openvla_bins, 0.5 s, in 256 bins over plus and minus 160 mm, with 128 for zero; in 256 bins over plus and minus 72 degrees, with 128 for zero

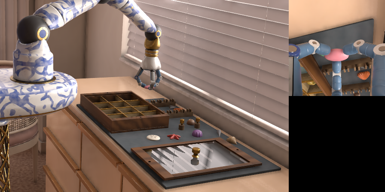R 21 -34 2116, -7 96 27, 95 15 -28, 26, tips 0 -22 132, 19 10 132, -19 10 132. Base. Camera 614, 7 -96 -27

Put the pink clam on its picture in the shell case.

82 140 41 124 193 147 21 128 128 128 128 128 128 128 128 128 128 128 128
